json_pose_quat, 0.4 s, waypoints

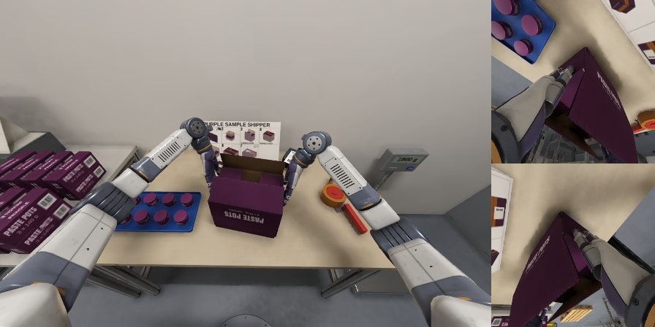R 548 -90 214, 9 90 -44, -28 -40 -87, 30, tips 55 104 75, 27 144 96, 4 154 100, -18 146 95, -40 124 84. L 577 59 213, -27 -86 -43, 11 -47 88, 30, tips 56 -104 75, 27 -144 96, 4 -154 101, -18 -145 97, -40 -123 85. Base. Head 0 43. Camera 134 0 688, 73 0 -68, 0 -100 0
{"right": {"position": [0.548, -0.090, 0.214], "rotation": [0.530, -0.835, 0.145, 0.036], "gripper": 0.030, "thumb": [0.055, 0.104, 0.075], "index": [0.027, 0.144, 0.096], "middle": [0.004, 0.154, 0.100], "ring": [-0.018, 0.146, 0.095], "little": [-0.040, 0.124, 0.084]}, "left": {"position": [0.577, 0.059, 0.213], "rotation": [0.515, 0.844, -0.025, -0.145], "gripper": 0.030, "thumb": [0.056, -0.104, 0.075], "index": [0.027, -0.144, 0.096], "middle": [0.004, -0.154, 0.101], "ring": [-0.018, -0.145, 0.097], "little": [-0.040, -0.123, 0.085]}, "base": [0.000, 0.000, 0.000], "head": [0.000, 0.749]}

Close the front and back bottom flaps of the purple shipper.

{"right": {"position": [0.543, -0.108, 0.216], "rotation": [0.538, -0.828, 0.155, 0.026], "gripper": 0.027, "index": [0.027, 0.139, 0.101], "middle": [0.004, 0.150, 0.106], "ring": [-0.018, 0.145, 0.097], "little": [-0.040, 0.123, 0.085]}, "left": {"position": [0.580, 0.076, 0.215], "rotation": [0.523, 0.838, -0.035, -0.153], "gripper": 0.026, "thumb": [0.056, -0.104, 0.074], "index": [0.027, -0.140, 0.100], "middle": [0.004, -0.149, 0.106], "ring": [-0.018, -0.144, 0.099], "little": [-0.040, -0.124, 0.084]}, "head": [0.002, 0.749]}
